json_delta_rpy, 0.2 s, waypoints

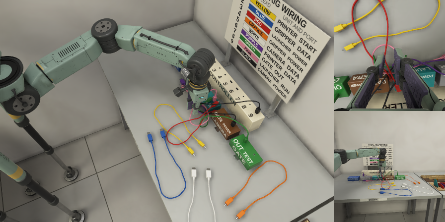R 811 -149 97, 0 1 -100, 4 100 1, 18. Base. Camera 523 -655 896, 19 54 -82, 94 -33 0

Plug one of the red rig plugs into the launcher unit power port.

{"arm": {"position": {"x": -1.3, "y": -0.6, "z": -30.0}, "rotation": {"roll": -0.5, "pitch": 0.2, "yaw": 5.0}}}
